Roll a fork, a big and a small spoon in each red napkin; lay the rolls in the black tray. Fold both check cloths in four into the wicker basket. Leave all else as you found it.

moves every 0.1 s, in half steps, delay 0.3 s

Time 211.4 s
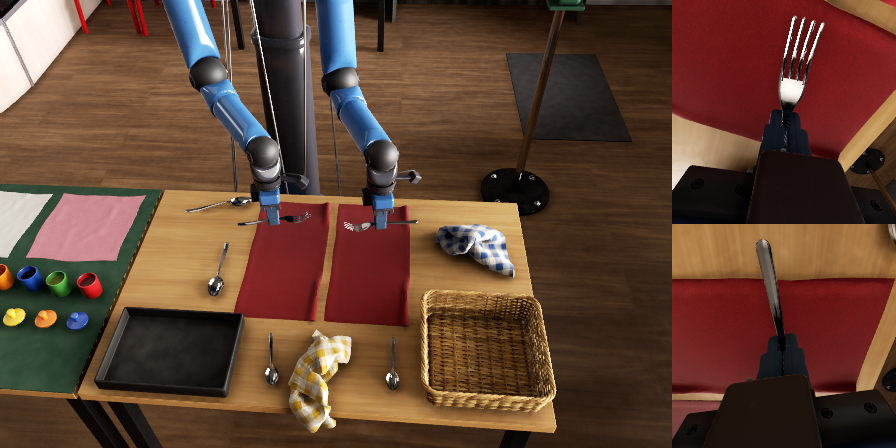C545 R458774525500600500496500600006e416703592 L523776521500600500494500600007e500714597

R507544502500504498500 L495540503
R500532500 L498528500
R500514498 L500512500
L500502500
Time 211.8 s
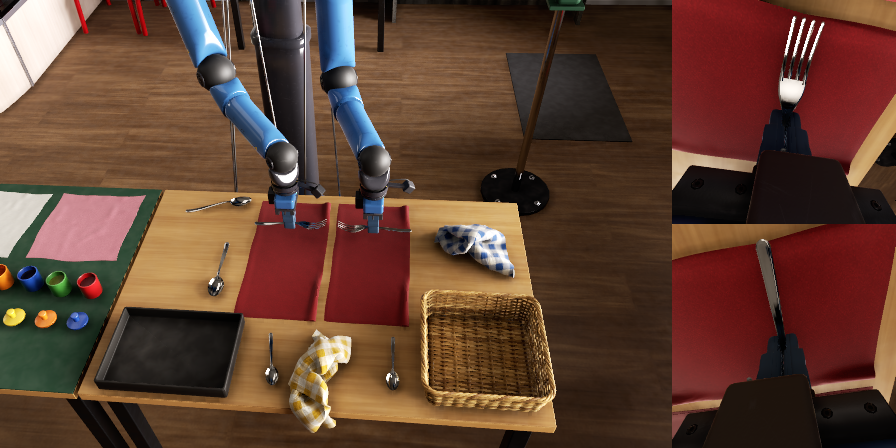C545 R465782527500600500509500600006e420701589 L520782522500600500509500600007e499714599

hold
hold
R500500502500500500522 L500500500500500500522
hold
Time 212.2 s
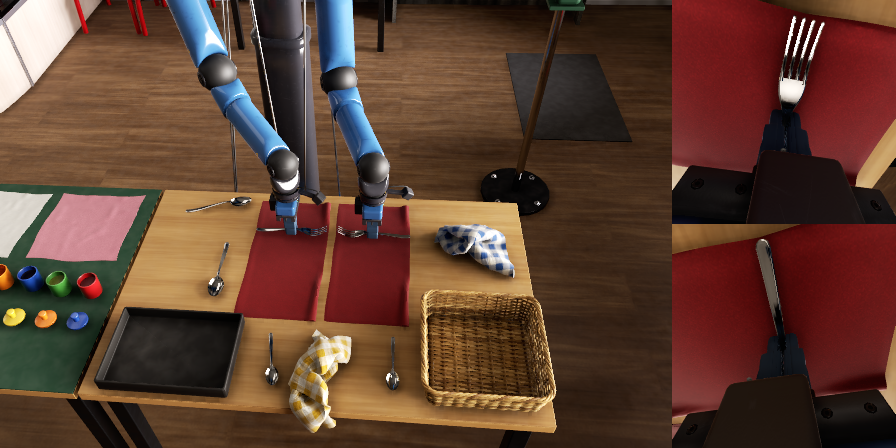C545 R465786527500600500509500600006e421700588 L520786522500600500509500600007e499714598

hold
hold
R498500500
hold
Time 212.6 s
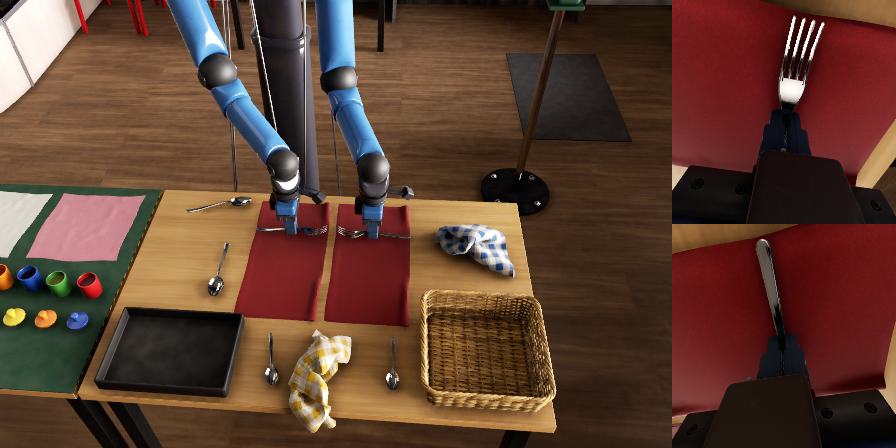C545 R466786527500600500509500600016e421700588 L520786522500600500509500600007e500714598

hold
hold
R500490500 L500480500
R500478500 L498458500500500500503
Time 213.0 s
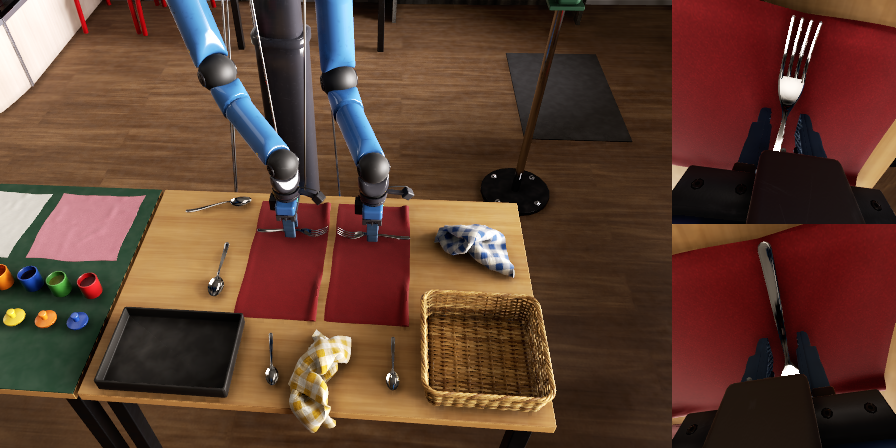C545 R465786527500600500509500600028e421700588 L520786522500600500509500600029e500714598

R500466500 L491438498500496500500
R500458502500500500503 L480430494500490500504
R497456503 L460444489500482500500
R491458504500498500504 L442468483500472502500
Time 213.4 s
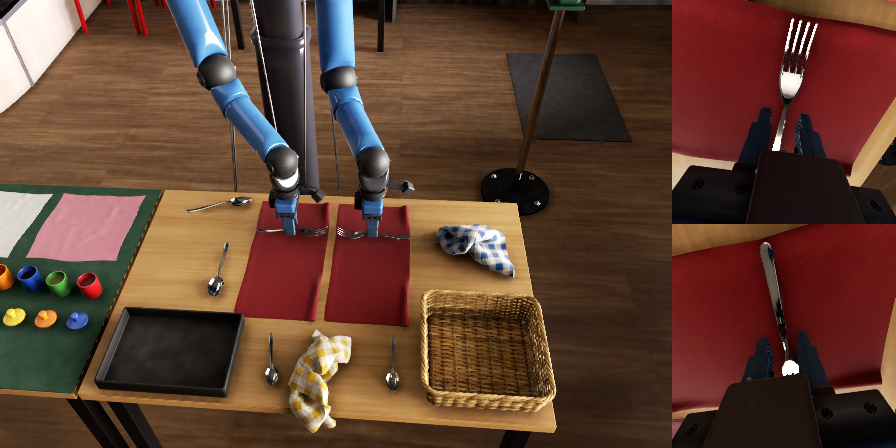C545 R465783527500600500509500600028e421701589 L520780522500600500509500600029e499714599

R483462506 L436484481500468502500
R474470512500496500500 L434492481502470500500
R465478517 L433496479500470500500
R461486518500496502500 L434496481500468500500
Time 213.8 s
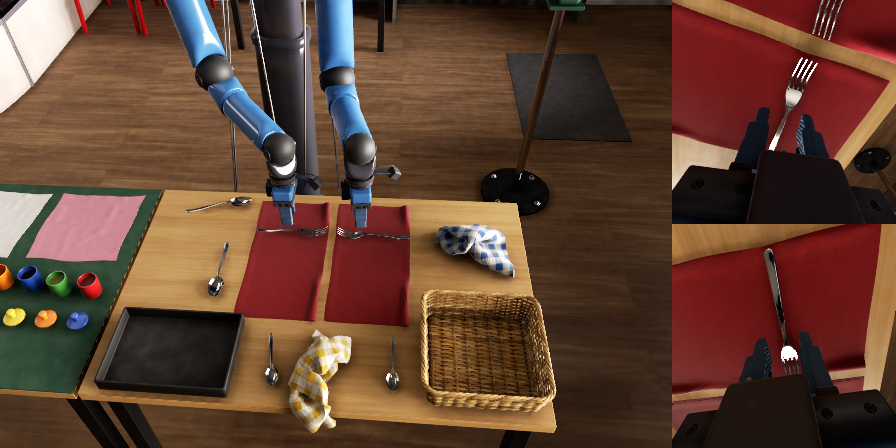C545 R464773528500600500509500600032e418703592 L510770519500600500492500600033e499714599

R459492518500494502500 L434494481500468502500
R459494518500494500500 L436494481500468502500
R460494520500494500500 L436494481500468500500
R462494520500494500500 L434494481500470500500
